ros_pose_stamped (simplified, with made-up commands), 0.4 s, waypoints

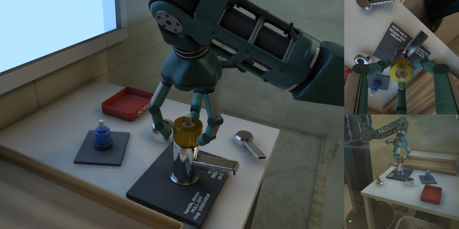R 338 118 129, 0 0 -100, -51 86 0, 57, tips 0 -36 152, 32 19 152, -32 18 152. Base. Camera -2 442 434, 66 -55 -51, -63 -78 4
pose: {position: {x: 0.3379, y: 0.1184, z: 0.1287}, orientation: {x: -0.262, y: 0.965, z: 0.000, w: 0.002}}
gripper: {position: 0.0571}
thumb: {thumb_x: 0.0000, thumb_y: -0.0364, thumb_z: 0.1521}
index: {index_x: 0.0323, index_y: 0.0187, index_z: 0.1521}
middle: {middle_x: -0.0319, middle_y: 0.0184, middle_z: 0.1524}
base: {forward: 0.0000, left: 0.0000, turn_left: 0.000}

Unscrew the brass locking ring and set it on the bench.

pose: {position: {x: 0.3379, y: 0.1184, z: 0.1287}, orientation: {x: -0.266, y: 0.964, z: 0.000, w: 0.001}}
gripper: {position: 0.0489}
thumb: {thumb_x: 0.0000, thumb_y: -0.0322, thumb_z: 0.1521}
index: {index_x: 0.0283, index_y: 0.0167, index_z: 0.1521}
middle: {middle_x: -0.0279, middle_y: 0.0164, middle_z: 0.1524}
